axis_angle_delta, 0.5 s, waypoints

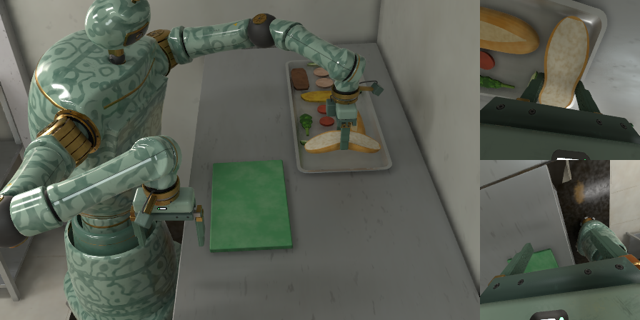R 454 -362 958, 0 0 -100, -95 -31 0, 110. L 685 164 896, 0 0 -100, 35 -94 0, 58. Base. Camera 918 -1048 1774, -32 73 -61, 93 36 -6

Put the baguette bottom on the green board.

right position: 0.0 0.0 0.0
left position: -1.1 -1.5 0.6; rotation: 0.05 -0.39 -0.92 1.6; gripper: 5.8
base: 0.0 0.0 0.0
